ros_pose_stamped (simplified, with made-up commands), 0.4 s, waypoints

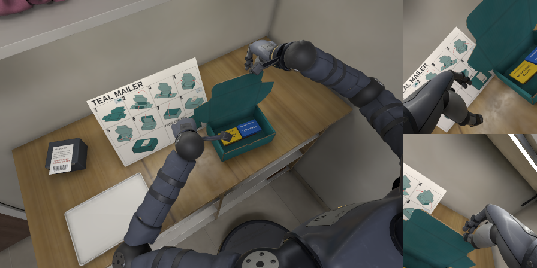R 610 -59 325, 26 1 -96, 96 2 26, 1, tips 15 38 125, 24 53 126, 6 55 125, -10 40 66, -22 39 60. L 516 200 177, 9 -1 -100, -97 20 -9, 73, tips 15 -2 125, 24 -90 125, 6 -90 125, -10 -40 66, -21 -39 59. Base. Camera 145 311 870, 47 -19 -86, -39 -92 -1
right_pose: {position: {x: 0.6098, y: -0.0594, z: 0.3249}, orientation: {x: 0.695, y: 0.707, z: 0.096, w: 0.093}}
right_gripper: {position: 0.0014}
right_thumb: {thumb_x: 0.0154, thumb_y: 0.0378, thumb_z: 0.1246}
right_index: {index_x: 0.0241, index_y: 0.0530, index_z: 0.1263}
right_middle: {middle_x: 0.0064, middle_y: 0.0554, middle_z: 0.1254}
right_ring: {ring_x: -0.0102, ring_y: 0.0402, ring_z: 0.0661}
right_little: {little_x: -0.0217, little_y: 0.0393, little_z: 0.0598}
left_pose: {position: {x: 0.5160, y: 0.1998, z: 0.1774}, orientation: {x: -0.630, y: 0.775, z: -0.035, w: 0.031}}
left_gripper: {position: 0.0730}
left_thumb: {thumb_x: 0.0151, thumb_y: -0.0023, thumb_z: 0.1247}
left_index: {index_x: 0.0238, index_y: -0.0903, index_z: 0.1253}
left_middle: {middle_x: 0.0064, middle_y: -0.0903, middle_z: 0.1253}
left_ring: {ring_x: -0.0097, ring_y: -0.0402, ring_z: 0.0663}
left_little: {little_x: -0.0215, little_y: -0.0393, little_z: 0.0593}
base: {forward: 0.0000, left: 0.0000, turn_left: 0.000}

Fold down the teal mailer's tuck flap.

right_pose: {position: {x: 0.6139, y: -0.0489, z: 0.3248}, orientation: {x: 0.696, y: 0.705, z: 0.098, w: 0.096}}
right_gripper: {position: 0.0000}
right_thumb: {thumb_x: 0.0164, thumb_y: 0.0573, thumb_z: 0.1177}
right_index: {index_x: 0.0210, index_y: 0.0422, index_z: 0.1220}
right_middle: {middle_x: 0.0054, middle_y: 0.0444, middle_z: 0.1215}
right_ring: {ring_x: -0.0102, ring_y: 0.0402, ring_z: 0.0641}
right_little: {little_x: -0.0206, little_y: 0.0393, little_z: 0.0578}
left_pose: {position: {x: 0.5153, y: 0.2010, z: 0.1775}, orientation: {x: -0.630, y: 0.775, z: -0.035, w: 0.030}}
left_gripper: {position: 0.0726}
left_index: {index_x: 0.0238, index_y: -0.0901, index_z: 0.1252}
left_middle: {middle_x: 0.0063, middle_y: -0.0903, middle_z: 0.1252}
left_ring: {ring_x: -0.0097, ring_y: -0.0402, ring_z: 0.0664}
left_little: {little_x: -0.0207, little_y: -0.0393, little_z: 0.0578}
base: {forward: 0.0000, left: 0.0000, turn_left: 0.001}
